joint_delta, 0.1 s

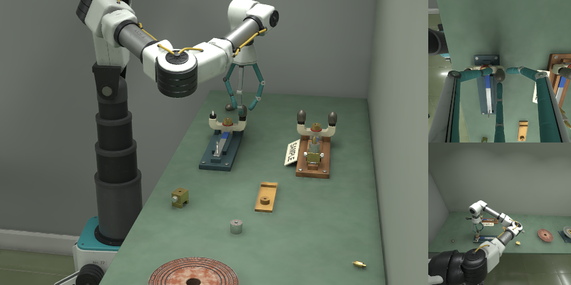R joints 65 49 -61 113 -101 103 -85, 437 -158 107, 0 4 -100, 79 -61 -2, 38, tips 0 -26 199, 22 13 199, -22 13 199. Torso joints 374. Base. Camera 481 -2004 795, -6 91 -40, 100 7 -1

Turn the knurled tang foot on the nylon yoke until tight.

R529498460502497494194493t500501500i499499500m501499500 B500500500
